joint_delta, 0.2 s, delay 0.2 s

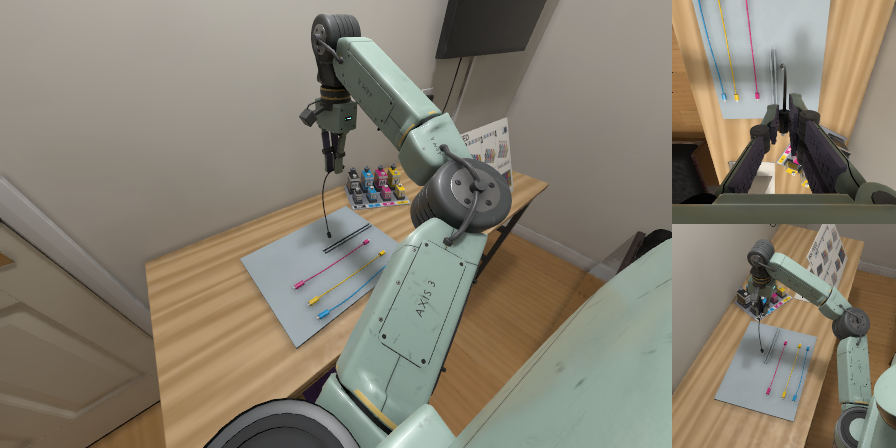R joints 73 111 -69 71 -76 116 -92, 675 -318 265, 0 0 -100, 99 11 0, 11. Torso joints 589. Base. Head -32 41. Camera 228 -44 526, 64 -39 -66, -52 -85 0

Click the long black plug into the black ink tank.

R500500500500500500500496 B500500500
